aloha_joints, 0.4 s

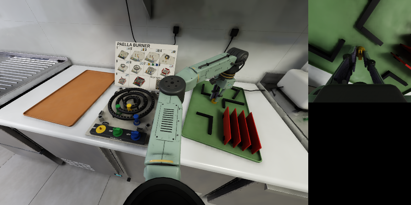R joints -8 98 84 61 -94 -99 13, 824 -245 40, 0 1 -100, -91 -41 0, 19. Torso joints 615. Base. Head 11 43. Camera 237 16 488, 72 14 -68, 20 -98 0
[-0.147, 1.715, 1.471, 1.064, -1.645, -1.731, 0.223, 0.16, 0.615, 0.000, 0.000, 0.000, 0.198, 0.750]

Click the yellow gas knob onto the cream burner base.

[-0.147, 1.715, 1.470, 1.064, -1.645, -1.731, 0.223, 0.00, 0.615, 0.000, 0.000, 0.000, 0.196, 0.750]
